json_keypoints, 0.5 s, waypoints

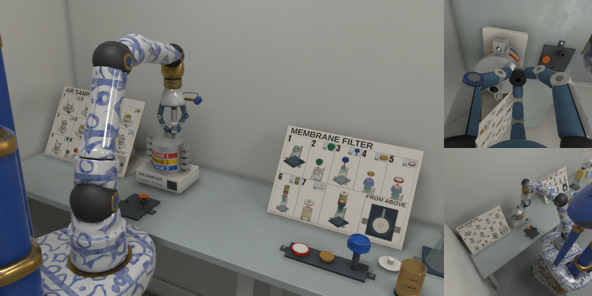R 494 179 233, 0 0 -100, -99 15 0, 22, tips 0 -19 146, 16 9 145, -17 9 145. Base. Camera -411 -763 724, 72 58 -39, 64 -77 4
{"arm": {"points": [493.9, 179.0, 352.8, 514.4, 176.2, 232.8, 473.1, 182.5, 232.8], "thumb": [0.0, -18.8, 145.8], "index": [15.8, 9.4, 145.3], "middle": [-17.1, 9.5, 145.4]}, "base": [0.0, 0.0, 0.000]}

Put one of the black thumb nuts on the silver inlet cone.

{"arm": {"points": [539.3, 170.1, 347.1, 553.9, 170.5, 227.3, 527.1, 169.1, 227.0], "thumb": [0.0, -8.3, 141.0], "index": [2.3, 1.5, 138.0], "middle": [-3.2, 1.5, 138.0]}, "base": [0.0, 0.1, 0.000]}
